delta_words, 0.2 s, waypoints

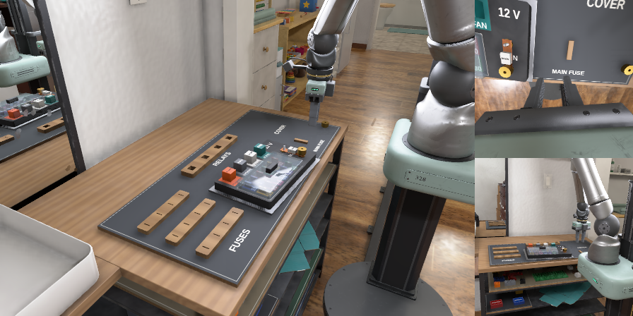R 219 411 953, 0 100 0, 32 0 95, 32. Base. Camera 521, 0 49 87, 100 0 0

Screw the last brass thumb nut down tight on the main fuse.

R right 32 away 67 ccw 18 B500500500
